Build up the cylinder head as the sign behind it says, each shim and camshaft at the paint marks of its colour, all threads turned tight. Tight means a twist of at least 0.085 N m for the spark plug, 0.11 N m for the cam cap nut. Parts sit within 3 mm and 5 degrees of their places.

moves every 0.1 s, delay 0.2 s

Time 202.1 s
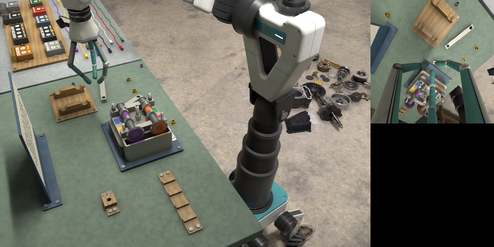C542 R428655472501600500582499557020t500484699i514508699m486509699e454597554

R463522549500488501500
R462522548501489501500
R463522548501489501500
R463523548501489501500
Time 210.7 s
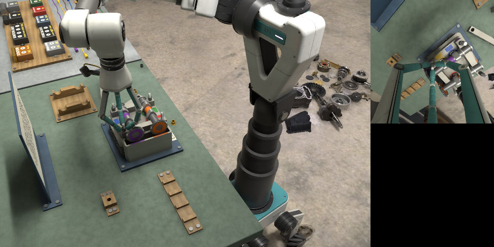C542 R457663426500600500570500571016t500486699i513507699m488508699e444593514

R502468514
R502466532
R501474549500499500500
R501487561500498500500e510501561
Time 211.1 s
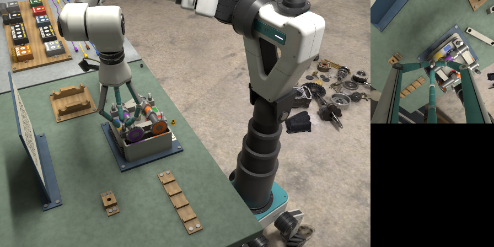C542 R457658427500600500570500571019t500484699i514508699m486508699e444591515

R501497566500497500500
R501504567
R502507567501497500500
R502508566
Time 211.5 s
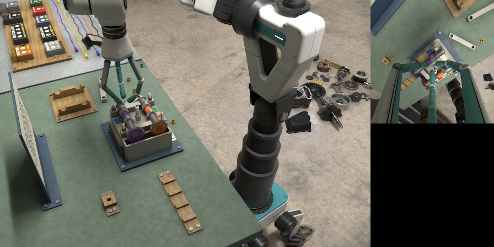C542 R457652446500600499569501572019t500484699i514508699m486508699e447591534

R502509566501497500500
R502508566
R502509567501497500500
R501508567501497500500
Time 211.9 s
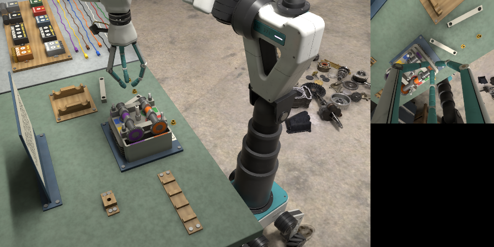C542 R457655469500600499567501574019t500484699i514508699m486508699e455597556

R501509566
R502508566501498500500
R502508566501497500500
R502508567501497500500
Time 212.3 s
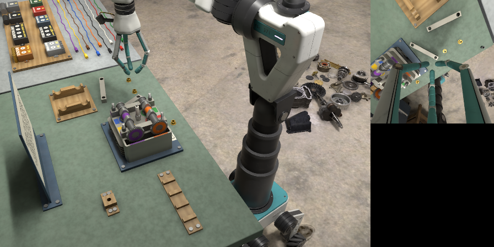C542 R457658489500600499565501576019t500484699i514508699m486508699e470605578

R501509566501497500500
R502509566e566524534
R501512565501498500500e566516531
R502517564500497500500
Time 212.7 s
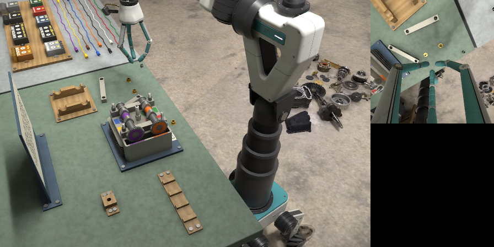C542 R457662515500600499562501578019t500484699i514508699m486508699e491612594

R502525560
R501534552501497500500e558486516
R501541538
R501542524
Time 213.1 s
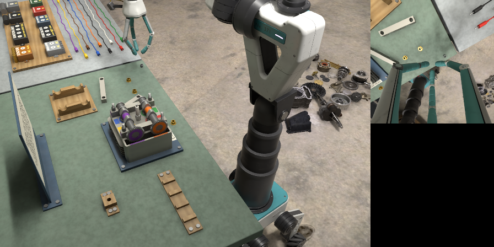C542 R457668537500600499560501580019t500484699i514508699m486508699e513618603

R501533512
R501519504
hold
R501501499
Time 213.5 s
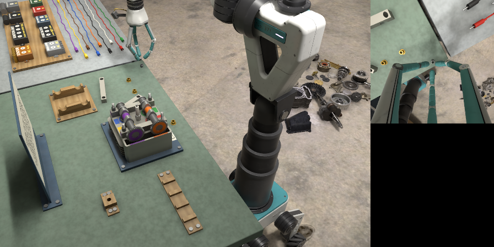C542 R458681547501600500558500581019t500484699i514508699m486508699e524613605

hold
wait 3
R500499498
hold
hold
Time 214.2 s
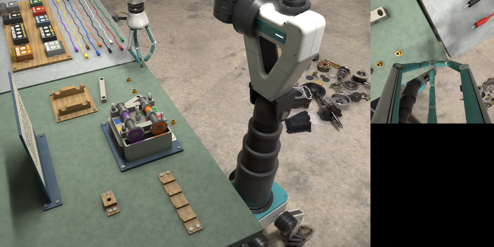C542 R458683548500600500558500581019t500484699i514508699m486508699e525613606

hold
hold
R501501499t500499500i501501500m499501500
R502504498
R502508498
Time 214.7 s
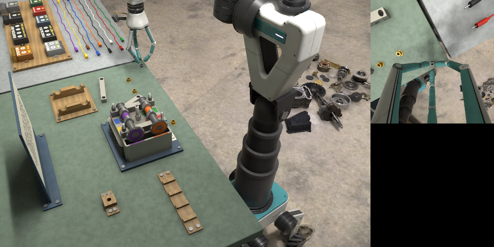C542 R457683547500600500558500581019t500484699i514508699m486508699e525613605

R502512499e503503501
R501514499e501505500
R501513500
R501509500
